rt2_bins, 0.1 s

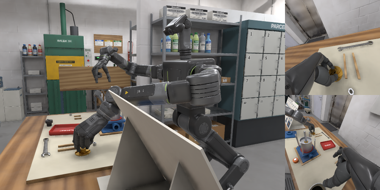R 437 -252 232, -17 30 -94, 86 50 0, 57, tips 15 -2 124, 15 96 125, 6 44 74, -10 40 66, -21 40 59. L 602 241 34, 14 -26 -95, -91 -41 -2, 7, tips 16 -31 124, 15 -62 126, 7 -44 70, -10 -40 62, -21 -40 55. Base. Camera 647 971 343, -35 -92 -16, -93 36 1

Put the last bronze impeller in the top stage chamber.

0 128 128 128 128 128 128 103 128 128 128 128 128 128 128 128 128 128 128 128 128 128 128 128 128 128 128 128 128 255 128 128 128 128 128 128 128 128 128 128 128 127 128 128 128 128 128 128
